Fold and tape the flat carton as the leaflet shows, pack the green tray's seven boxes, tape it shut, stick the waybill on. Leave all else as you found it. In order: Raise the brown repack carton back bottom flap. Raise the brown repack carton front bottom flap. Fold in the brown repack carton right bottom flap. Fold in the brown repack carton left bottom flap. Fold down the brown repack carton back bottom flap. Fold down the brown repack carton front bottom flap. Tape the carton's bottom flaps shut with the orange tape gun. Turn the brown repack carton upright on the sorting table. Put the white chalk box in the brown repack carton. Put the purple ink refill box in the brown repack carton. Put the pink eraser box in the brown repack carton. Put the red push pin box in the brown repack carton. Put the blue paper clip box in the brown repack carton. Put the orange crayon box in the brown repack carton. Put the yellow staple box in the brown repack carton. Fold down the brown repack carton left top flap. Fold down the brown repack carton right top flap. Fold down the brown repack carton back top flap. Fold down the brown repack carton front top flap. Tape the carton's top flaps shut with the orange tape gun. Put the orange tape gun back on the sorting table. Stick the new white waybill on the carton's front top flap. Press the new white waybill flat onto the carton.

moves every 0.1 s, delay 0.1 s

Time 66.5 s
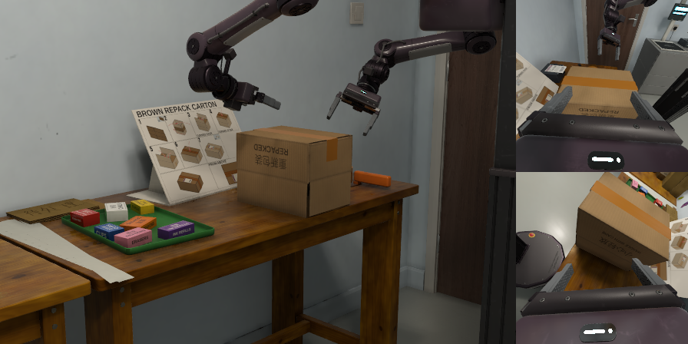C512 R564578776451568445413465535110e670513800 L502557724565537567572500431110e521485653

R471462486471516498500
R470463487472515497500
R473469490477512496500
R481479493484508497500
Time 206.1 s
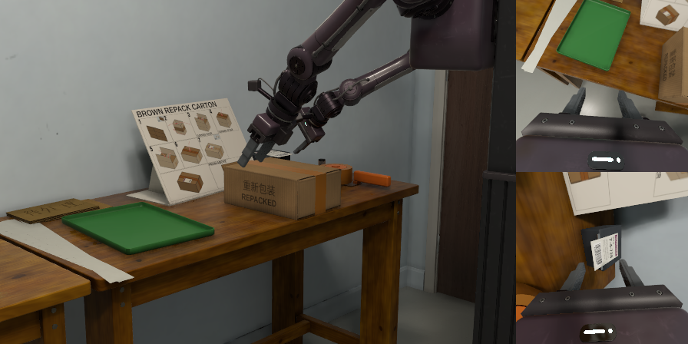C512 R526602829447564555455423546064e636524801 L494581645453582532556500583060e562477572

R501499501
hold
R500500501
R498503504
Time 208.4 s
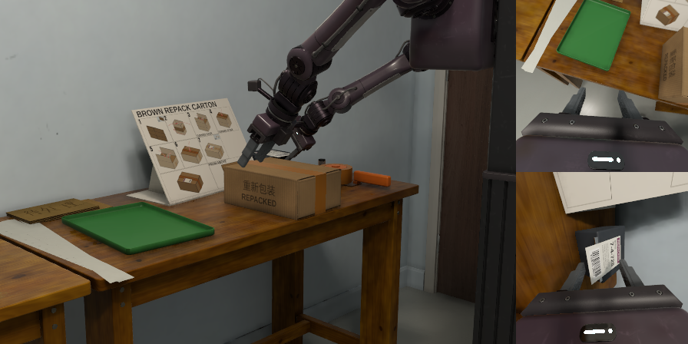C512 R519610837446565554454424545064e626526796 L494581645453582532556500583060e562477573

R502499500500500501460
R502499500500500500460
R501499501500500500467
hold
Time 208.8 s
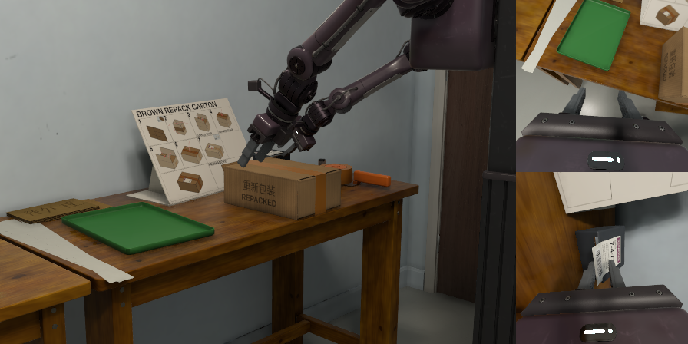C512 R519609837446564554455423545023e626526797 L494581645453582532556500583060e562477572

hold
hold
hold
hold
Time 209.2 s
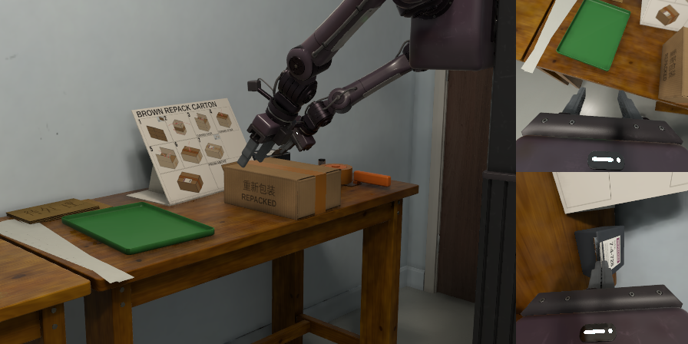C512 R519609837446564554455423545000e626526797 L494581645453582532556500583060e562477573

hold
R502497499
R503495498
R506490495
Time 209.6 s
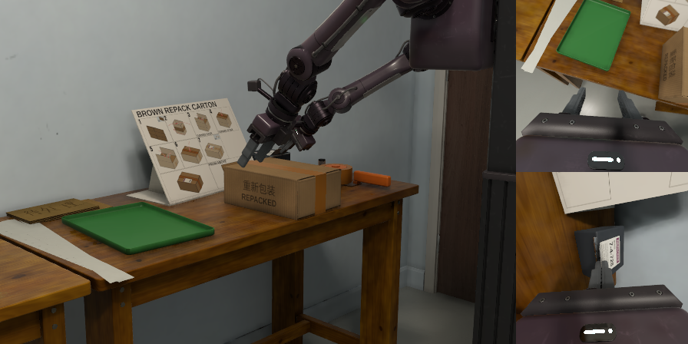C512 R519609837446564554455423545000e626526797 L494581645453582532556500583060e562477572

R507485494
R509481494
R510478492
R512476490
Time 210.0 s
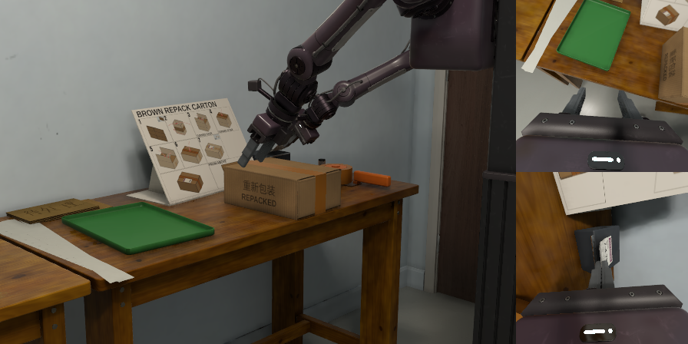C512 R522602834446564554454423545000e631524800 L494581645453582532556500583060e562477572

R513474487
R513473483
R512473478500500499500
R506477470499499498500
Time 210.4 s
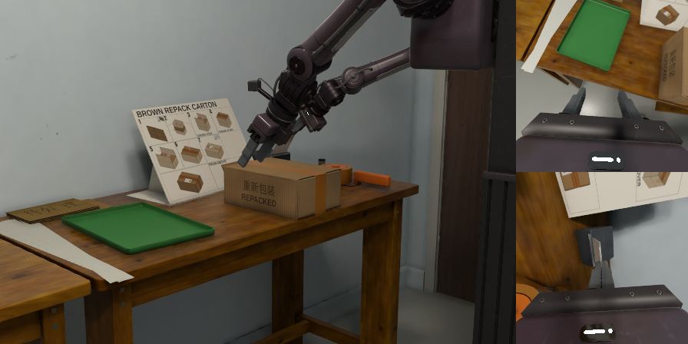C512 R527591827446564554454424545000e640520804 L494581645453582532556500583060e562477573

R499482461498499498500e495501499
R493487454498499498500e486506495
R490490450498499498500e482511491
R490492449498499498500
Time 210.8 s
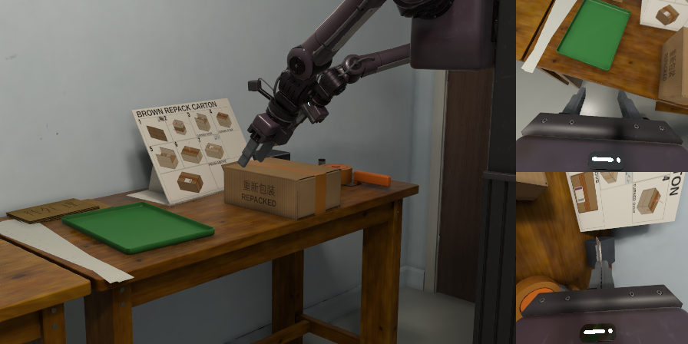C512 R526583809447567551451426547000e639520804 L494581645453582532556500583060e562477573

R490492448
R490493449
R490494449
R490495450500500501500
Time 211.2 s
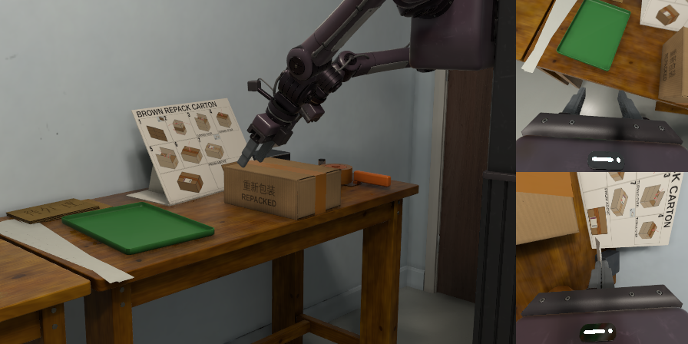C512 R521580786448569550450427547000e630527797 L494581645453582532556500583060e562477573

R490496450
R489496449500499502500
R489497449
R489498450501500502500
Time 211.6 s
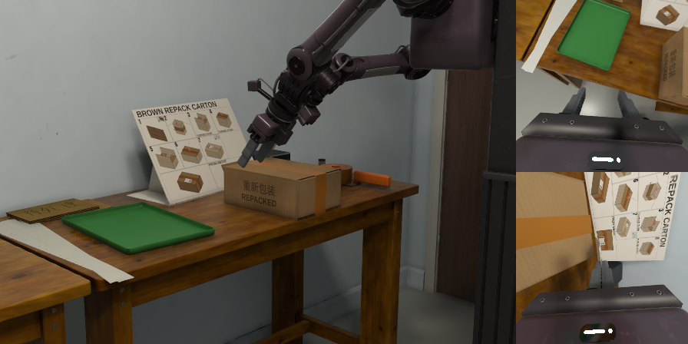C512 R515579763446568550451426547000e619532789 L494581645453582532556500583060e562477573

R490499449501499502500
R490498452501499502500
R491499456502499501500
R494500467
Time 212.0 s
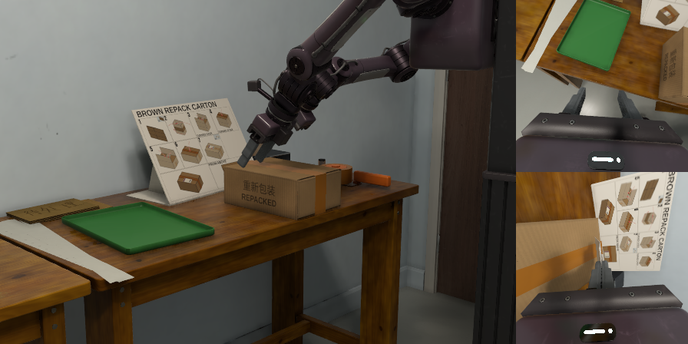C512 R510579741444565551452424545000e606533778 L494581645453582532556500583060e562477573

R496499479501499501500
R499499491
R501499498
hold
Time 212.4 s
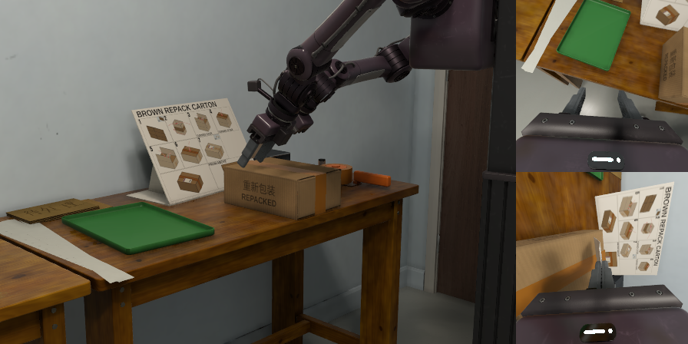C512 R508579733443564551452423543000e600532771 L494581645453582532556500583060e562477573

hold
R503504500
R504510499
R505515499500501500500
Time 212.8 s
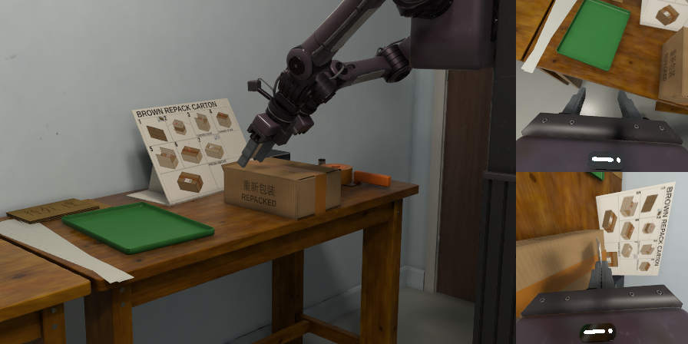C512 R508580733443564551452423543000e600532771 L494581645453582532556500583060e562477573

R507517497
R509517495
R510516493
R510516492
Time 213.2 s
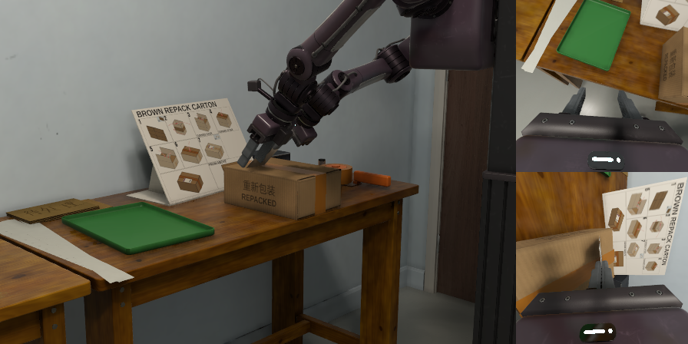C512 R511588731443564552453423543000e599533770 L494581645453582532556500583060e562477573

R510516493
R509516494
R507516495
R505514497
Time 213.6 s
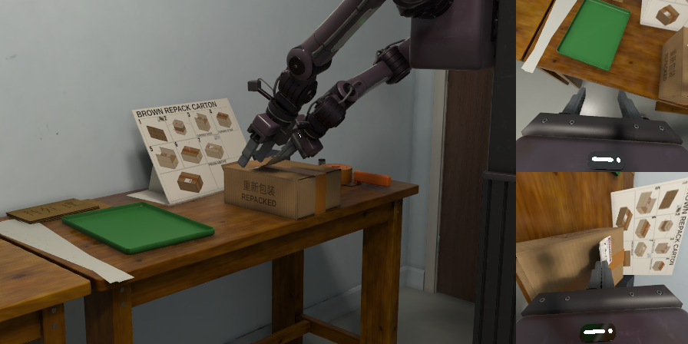C512 R514595728443564552453423543000e599533768 L494581645453582532556500583060e562477573

R503512499
R502508500
R501505500
hold
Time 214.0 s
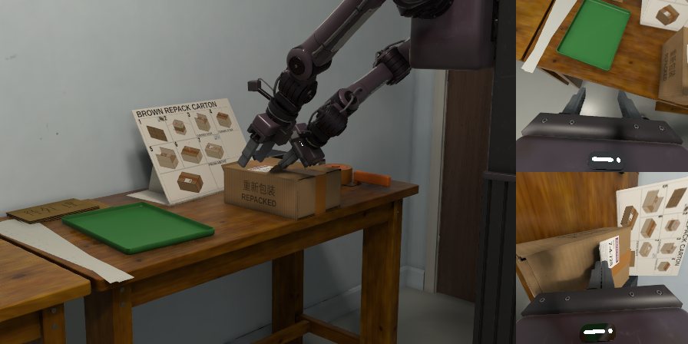C512 R515600727443564552453423543000e598534766 L494581645453582532556500583060e562477573

hold
hold
R502499501500500500513
hold
hold
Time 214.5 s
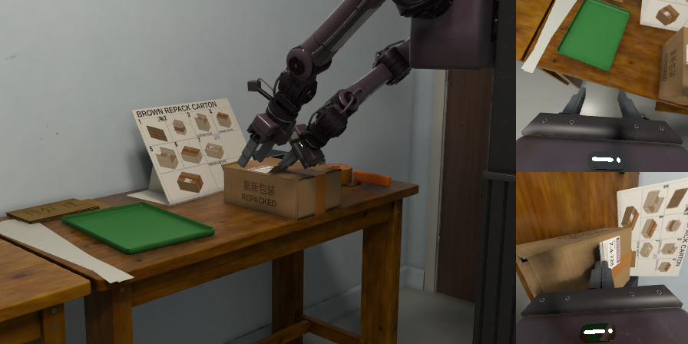C512 R515601727443564551453423543000e598534766 L494581645453582532556500583060e562477573

hold
hold
hold
R502499500
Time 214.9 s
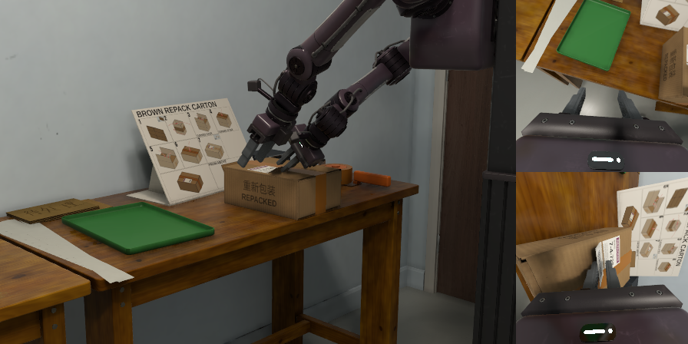C512 R515601727443564552453423543013e598534766 L494581645453582532556500583060e562477573

R503497499
R506495496
R509494493
R510492492
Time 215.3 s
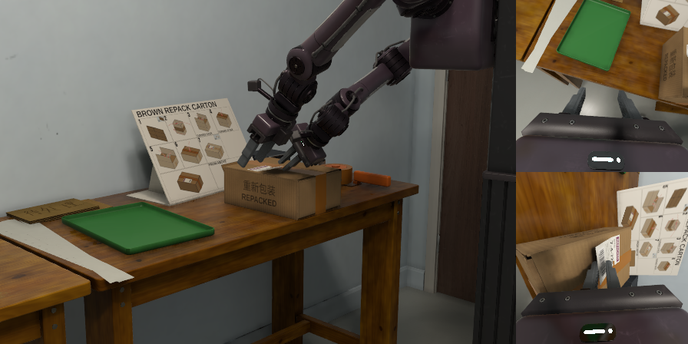C512 R517599726443564552452423543013e598534766 L494581645453582532556500583060e562477573

R510488493
R507487494499500499500
R502488498496500496500
R498493503492500492500
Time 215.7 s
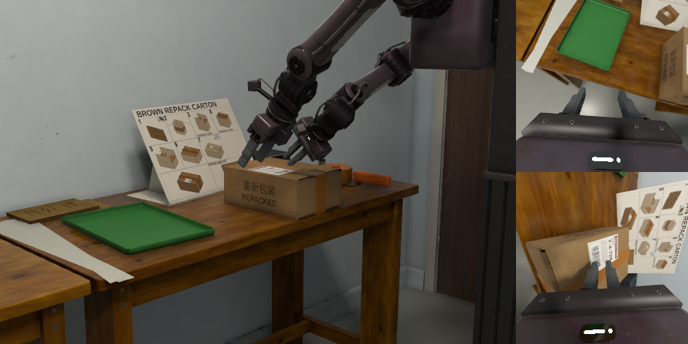C512 R519595723444566550451425545013e600535767 L494581645453582532556500583060e562477573

R495502506489500487500
R495507506489500487500
R496507505491500490500
R498504502494500494500
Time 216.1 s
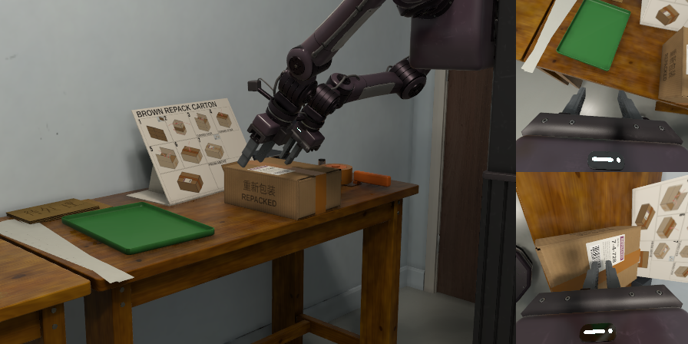C512 R517596725458582539440442555013e608543763 L494581645453582532556500583060e562477573

hold
hold
hold
R501499501500500500500
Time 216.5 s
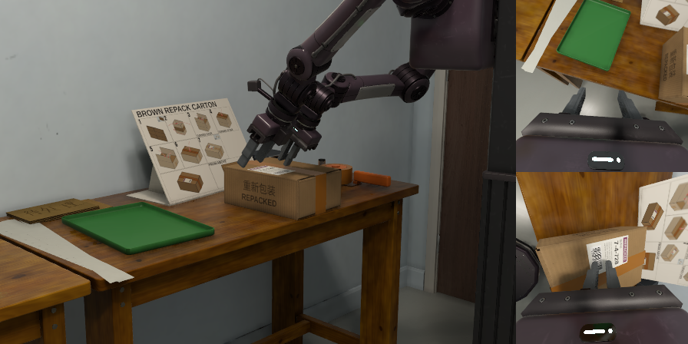C512 R517597725461585536437447557013e609546760 L494581645453582532556500583060e562477573

R501500501500500500487
R501502501
R500504502
R499506502
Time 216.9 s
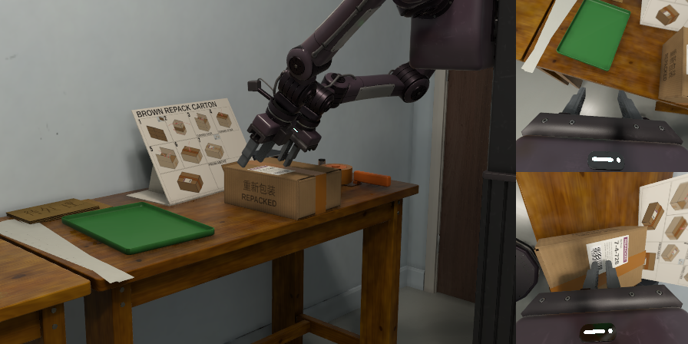C512 R516598726461585536437447557013e609546760 L494581645453582532556500583060e562477573

R498507502
R498508503
R499508502
R501509501
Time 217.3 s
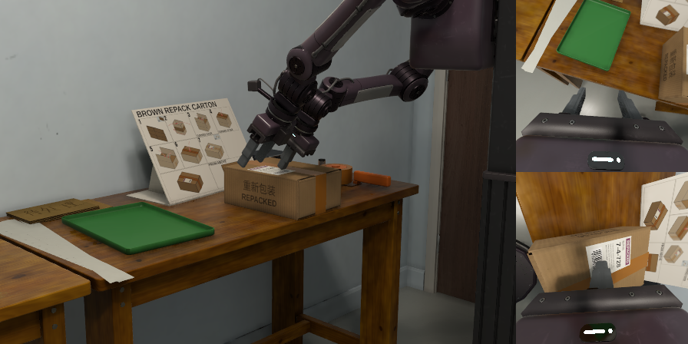C512 R515601727461585536437447557000e608545761 L494581645453582532556500583060e562477573

R502509500
hold
R501503501
R499499503
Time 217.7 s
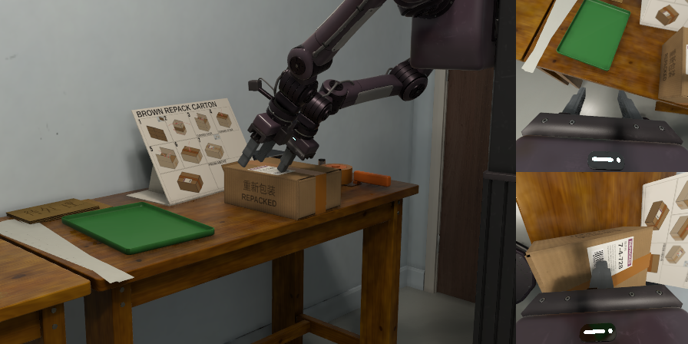C512 R515603727460584536438446557000e608544761 L495581645452582532556500583060e562477573

R495494506
R488494513
R484498516
R489504512
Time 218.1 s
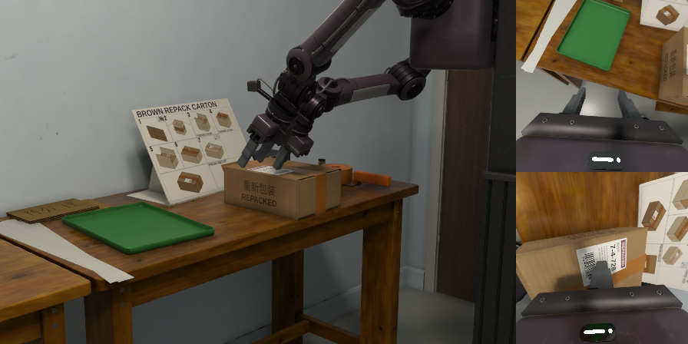C512 R511602731461585536437447557000e607544761 L494581645453582532556500583060e562477573

R496507505
R500506501
R501505501
R500501502
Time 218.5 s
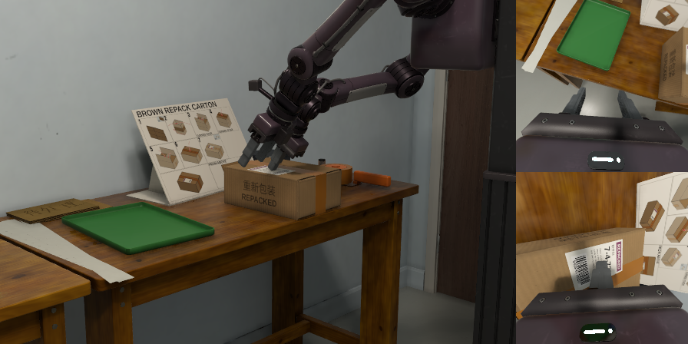C512 R509603733461584536438447557000e605542761 L495580645452582532556500583060e562477573

R498496504
R491494510
R485496515
R487500513
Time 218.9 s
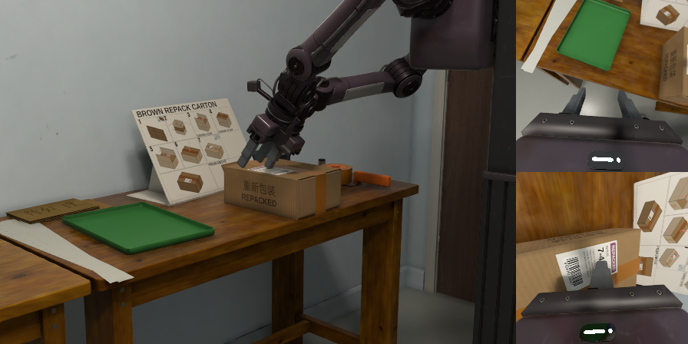C512 R505602736461585536437447557000e604542761 L494581645453582532556500583060e562477573

R492504508
R497506505
R500506502
R501507502
